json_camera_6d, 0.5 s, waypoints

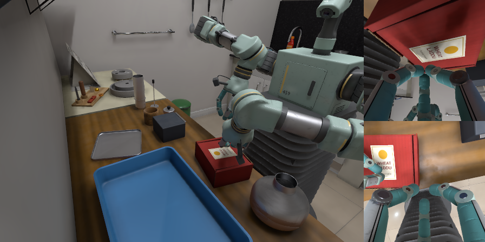R 165 -24 740, -27 87 41, 21 -36 91, 20, tips 0 -18 147, 15 9 147, -16 9 147. L 168 74 671, 3 43 90, -90 40 -17, 4, tips 0 10 147, 8 -5 146, -9 -5 147. Base. Camera 503, 2 -87 -50
{"right": {"position": [0.165, -0.024, 0.740], "rotation": [-0.940, -0.331, 0.080, 0.205, -0.365, 0.908], "gripper": 0.020, "thumb": [0.000, -0.018, 0.147], "index": [0.015, 0.009, 0.147], "middle": [-0.016, 0.009, 0.147]}, "left": {"position": [0.168, 0.074, 0.671], "rotation": [0.436, 0.806, -0.401, -0.899, 0.405, -0.165], "gripper": 0.004, "thumb": [0.000, 0.010, 0.147], "index": [0.008, -0.005, 0.146], "middle": [-0.009, -0.005, 0.147]}, "base": [0.000, 0.000, 0.000]}

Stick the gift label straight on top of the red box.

{"right": {"position": [0.166, -0.024, 0.740], "rotation": [-0.940, -0.331, 0.080, 0.205, -0.365, 0.908], "gripper": 0.020, "thumb": [0.000, -0.019, 0.147], "index": [0.015, 0.009, 0.147], "middle": [-0.015, 0.009, 0.147]}, "left": {"position": [0.188, 0.069, 0.612], "rotation": [0.437, 0.805, -0.401, -0.899, 0.406, -0.165], "gripper": 0.004, "thumb": [0.000, 0.010, 0.147], "index": [0.009, -0.005, 0.147], "middle": [-0.008, -0.004, 0.147]}, "base": [0.001, -0.001, 0.000]}
